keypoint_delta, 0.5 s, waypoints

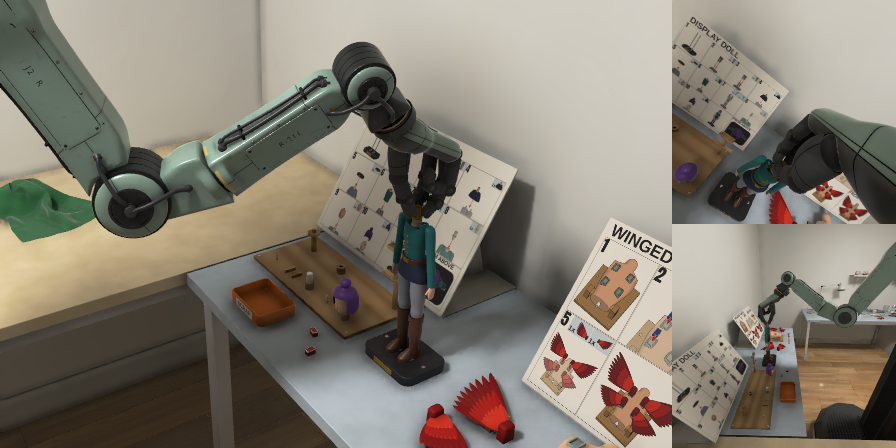R 134 556 1096, 0 100 0, 83 0 56, 2, tips 20 46 148, 31 66 150, 8 69 151, -13 48 73. Camera 1590, 1 47 88, 100 -2 0

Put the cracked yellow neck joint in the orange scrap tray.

R494476503503500502496500497t500505498i499498499m500494498r500502495
